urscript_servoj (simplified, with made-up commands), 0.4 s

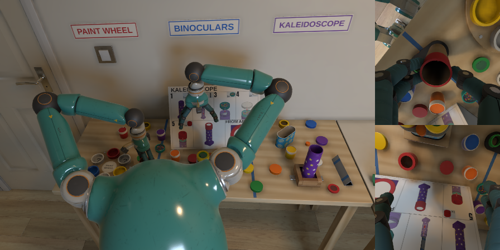R joints 141 82 -74 123 122 -99 -15, 389 -188 229, 0 0 -100, 0 100 0, 126, tips 0 -75 146, 12 74 147, -12 74 147. L joints 147 56 -94 133 -69 71 130, 331 54 106, -2 0 -100, 88 48 -1, 34, tips 0 26 145, 12 -27 147, -12 -25 147. Torso joints 318. Base. Camera -467 -78 984, 74 -6 -67, -14 -99 -7
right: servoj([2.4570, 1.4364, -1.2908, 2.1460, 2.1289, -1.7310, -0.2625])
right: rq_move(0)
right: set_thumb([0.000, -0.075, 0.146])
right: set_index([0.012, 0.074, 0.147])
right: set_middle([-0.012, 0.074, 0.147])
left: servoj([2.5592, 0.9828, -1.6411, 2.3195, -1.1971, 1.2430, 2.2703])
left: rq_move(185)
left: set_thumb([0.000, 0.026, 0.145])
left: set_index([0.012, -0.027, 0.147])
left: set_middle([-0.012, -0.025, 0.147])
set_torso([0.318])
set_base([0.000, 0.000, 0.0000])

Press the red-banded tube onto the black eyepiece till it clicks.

left: servoj([2.5545, 0.9806, -1.6443, 2.3212, -1.2047, 1.2388, 2.2732])
left: rq_move(158)
left: set_thumb([0.000, 0.033, 0.145])
left: set_index([0.012, -0.035, 0.147])
left: set_middle([-0.012, -0.033, 0.147])
set_base([0.000, 0.000, -0.0001])
